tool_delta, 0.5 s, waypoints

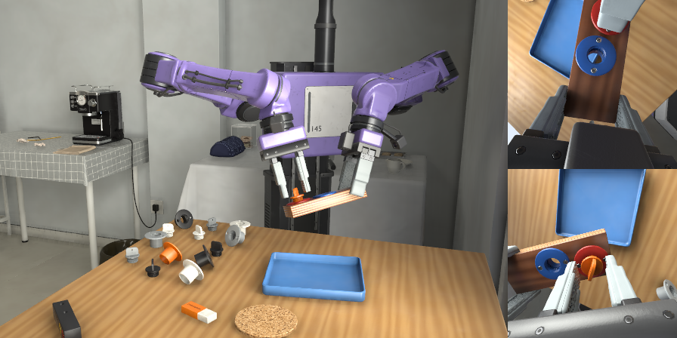R 85 255 975, 26 94 -22, -96 23 -17, 36. L 202 260 989, -25 92 -30, -17 27 95, 63. Camera 406, 0 21 98, 100 0 0

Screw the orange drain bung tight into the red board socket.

R501500499500500373500 L500500500500500500490
